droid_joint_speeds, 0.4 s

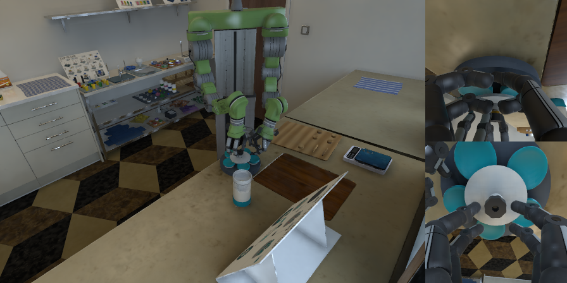R joints -22 5 47 66 106 164 160, 504 -29 79, 0 0 -100, 84 -54 0, 40, tips 18 -28 147, 18 28 147, -18 27 147, -18 -27 147. L joints -5 -21 46 90 161 121 -1, 471 66 39, 22 -40 -89, 88 48 1, 0, tips 0 0 147, 18 -11 108, -18 -11 108, -18 11 108. Torso joints 756. Base. Camera 1484 -105 759, -84 -3 -54, -1 100 -5

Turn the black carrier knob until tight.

[0.03, 0.00, 0.20, -0.31, 0.32, -0.36, -1.37, 0.68, 0.000, 0.000, 0.000, 0.000, 0.000, 0.000, 0.000, 0.000, 0.000, 0.000, 0.000, 0.000, 0.00, 0.00, 0.00, 0.00, 0.00, 0.00, 0.00, 1.00, -0.004, 0.002, -0.001, 0.000, 0.000, 0.000, 0.000, 0.000, 0.000, 0.000, 0.000, 0.000, 0.000, 0.000, 0.000, 0.000]
